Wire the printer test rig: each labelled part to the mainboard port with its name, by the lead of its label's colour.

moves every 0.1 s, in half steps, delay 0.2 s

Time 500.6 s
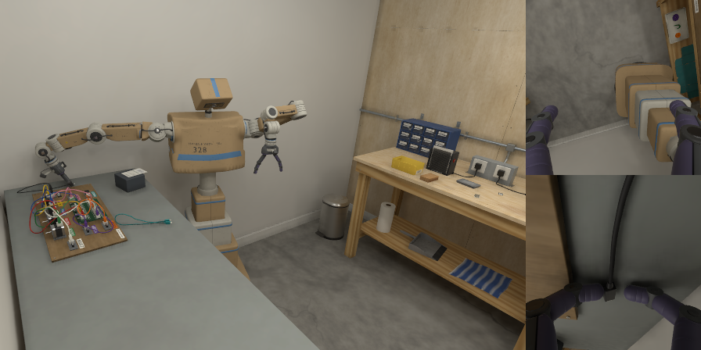C522 R251702669532591526431503573016t500484630i500517630e294628674 L516666674500600500406500465126t500575646i500426647e552592714

Rt500502500i500495500
Rt500503500i500495500
Rt500502498i500496497
Rt500508494i500487491
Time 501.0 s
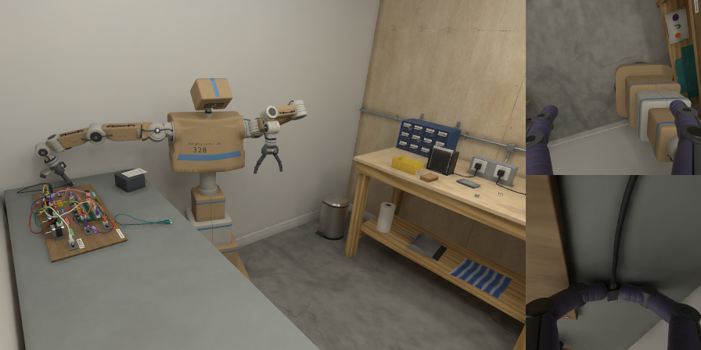C522 R251702669532591526431503573010t500486630i500513631e294628674 L516666674500600500406500465126t500575646i500426647e552592714

Rt500514489i500479484
Rt500515489i500479485
Rt500516490i500478486
hold
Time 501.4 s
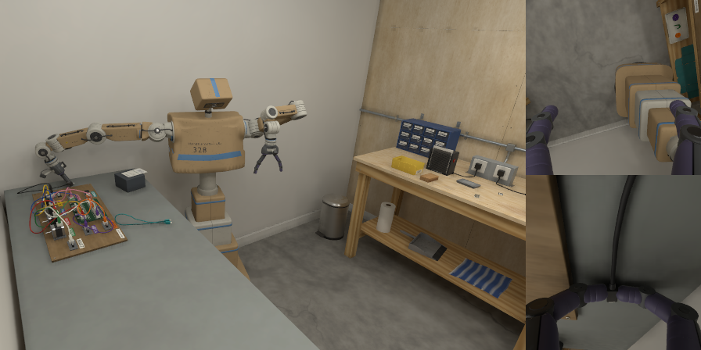C522 R251702669532591526431503573007t500487629i500511628e294628674 L516666674500600500406500465126t500575646i500426647e552592714

hold
hold
R503486503
R501474502500500502500
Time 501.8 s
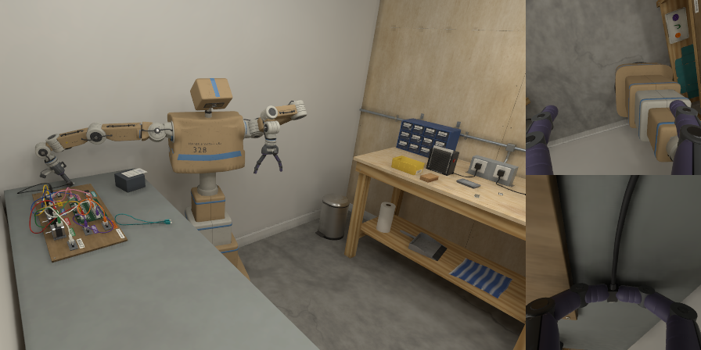C522 R251702669532591526431503573005t500488629i500510629e294628674 L516666674500600500406500465126t500575646i500426647e552592714

R498454501497500505500
R492438498492500508500
R486424488486502515500
R483422477480502522500
